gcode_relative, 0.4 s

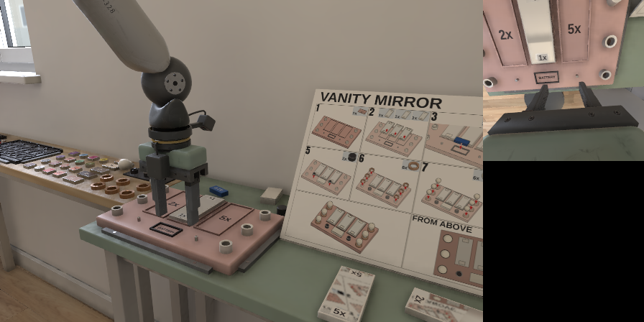R 449 183 792, 0 0 -100, 78 -63 0, 61. Base. Camera 489 -390 1061, 12 95 -30, 99 -13 -1

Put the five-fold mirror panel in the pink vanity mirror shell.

G91 G1 X30.7 Y-85.7 Z-3.2 A0.2 B-0.1 C0.5 S60.9
